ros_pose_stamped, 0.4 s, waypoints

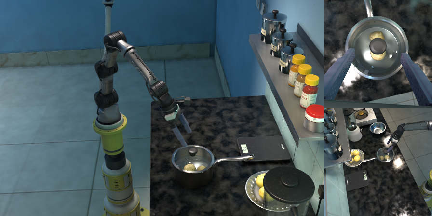R 364 -341 208, 42 -13 -90, -29 -96 0, 80. Camera 290 -1647 1239, -1 83 -56, 100 -2 -5
pose: {position: {x: 0.3639, y: -0.3413, z: 0.2077}, orientation: {x: 0.964, y: -0.142, z: 0.224, w: 0.034}}
gripper: {position: 0.0800}

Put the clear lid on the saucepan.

pose: {position: {x: 0.3511, y: -0.3377, z: 0.2519}, orientation: {x: 0.964, y: -0.141, z: 0.224, w: 0.034}}
